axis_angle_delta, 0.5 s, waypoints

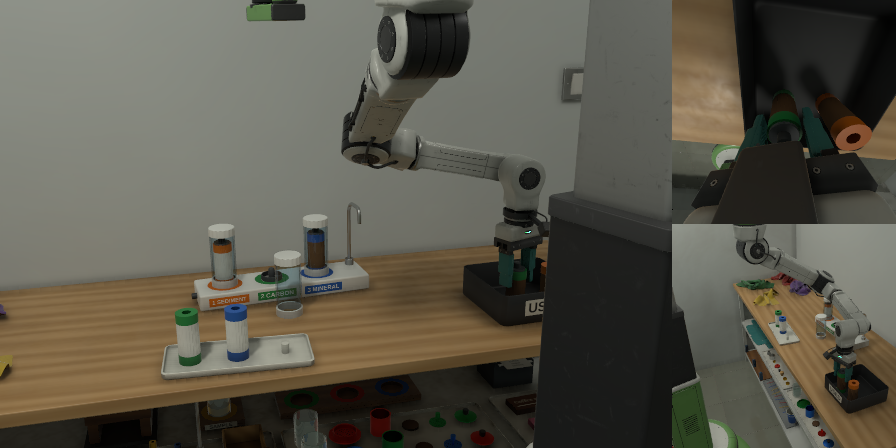R 509 -380 85, -1 0 -100, 7 -100 0, 51. Base. Camera -515 594 613, 85 -45 -28, -47 -88 -2

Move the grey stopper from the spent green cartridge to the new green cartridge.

position: 0.0 0.0 3.7; rotation: 0.81 0.13 0.57 0.1
base: 0.0 0.0 0.0
